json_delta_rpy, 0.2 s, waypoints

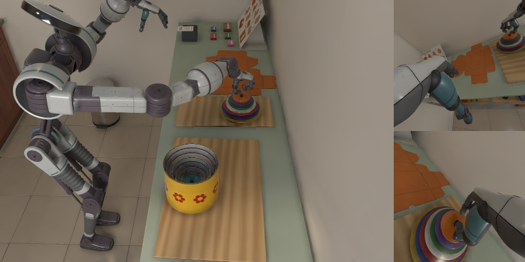R 916 256 136, 0 1 -100, 88 48 1, 13, tips 24 35 133, 26 82 135, 9 54 93. L 403 555 370, 0 0 -100, -92 -38 0, 119, tips 21 14 152, 30 -130 154, 6 -130 154. Base. Camera 796 -1473 1373, -6 75 -66, 100 6 -2

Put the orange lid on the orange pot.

{"right": {"position": {"x": -2.3, "y": -3.9, "z": -14.5}, "rotation": {"roll": -0.4, "pitch": 0.4, "yaw": 0.0}, "thumb": {"thumb_x": 0.0, "thumb_y": -0.1, "thumb_z": 0.0}, "index": {"index_x": 0.0, "index_y": 0.1, "index_z": 0.1}, "middle": {"middle_x": 0.0, "middle_y": 0.0, "middle_z": 0.1}}, "left": {"position": {"x": 0.3, "y": -0.3, "z": 0.0}}}
